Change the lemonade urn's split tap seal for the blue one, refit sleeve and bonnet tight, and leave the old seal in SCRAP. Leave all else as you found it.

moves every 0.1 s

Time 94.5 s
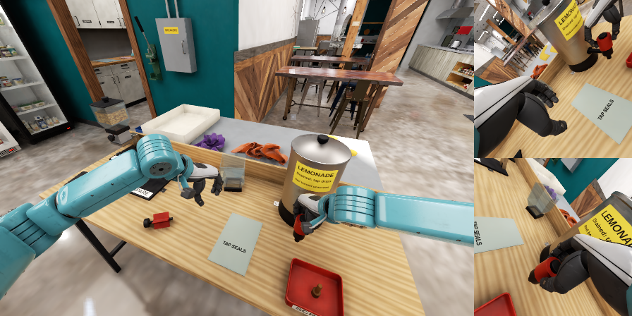C536 R548619331499600500500500600035t515522624i524572626m507572625e609550267 L478602342499600500438500421040t515481624i524426625m507426625e399577296

R500500501500558500500
R500499501500559500500e461512528
R500499501499559499500
R500499501499559499500e454513524
R500500500499559499500e453504522
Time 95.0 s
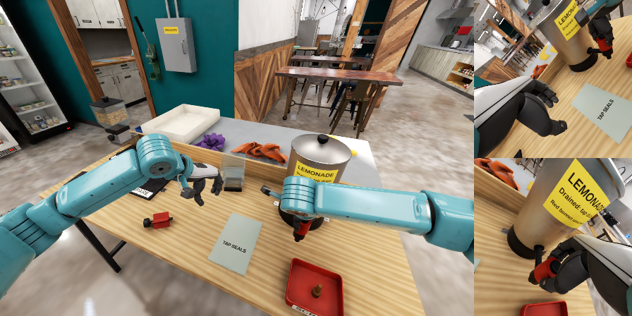C536 R548619331499600500580501560035t514521624i524571625m507571625e590557280 L478601342499600500438500421040t515481624i524426625m507426625e400577296

R500500500499559499500e454496519
R500500500499559500500e455490516
R500500500499559500500e457490512
R500499500499547500500
R500499500499525500500e483499504
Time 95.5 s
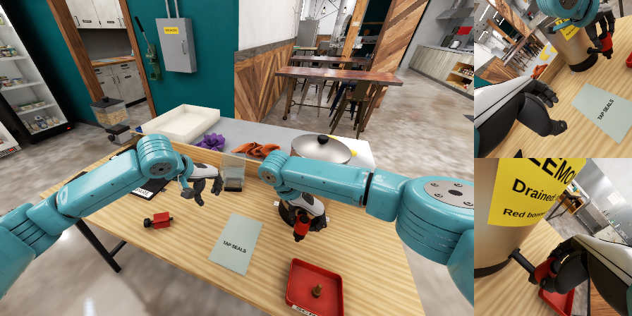C536 R548619332500600501594500467035t514521624i524571626m507571625e570554288 L478602342499600500438500421040t515481624i524426625m507426625e400577296

hold
hold
hold
Rt504516497i499493498m499493498
R500499500499499500500t501505499i500497499m500498499
R500499500499495500500t500499500i500501500m500501500
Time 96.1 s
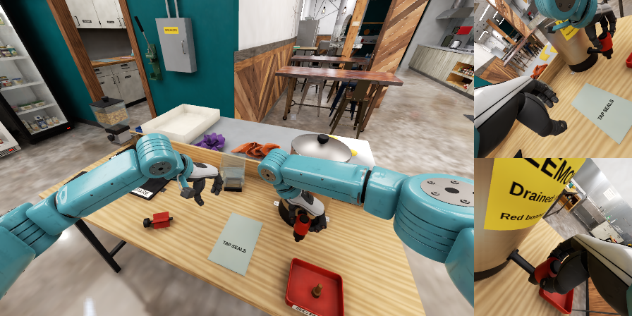C536 R548619331500600501592500461036t514521624i524572625m506572625e568553288 L478601342499600500438500421040t515481624i524426625m507426625e400577296

R500499500499488501500t500499500i500501500m501501500
R500499500499471501500t500498500i500502500m500502500
R500500499499454501500t500498500i500502500m500502500
R500500499500446500500t500496500i500504500m500503500e534482492
R500500499500444500500t500497500i500503500
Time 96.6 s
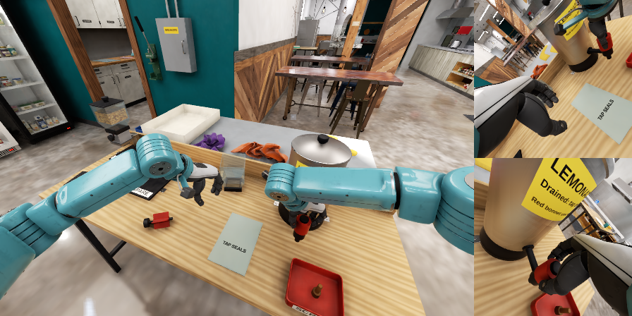C536 R548618332500600501596500529044t514516624i524575625m506576625e579549286 L478601342499600500438500421040t515481624i524426625m507426625e399577296

R499500499499444500500e536481487
R499501498499444500500t501500500i500501500
R499500499500443501500t501501500e540485479
R500500499500443501500
R500500499500444501500e536489475
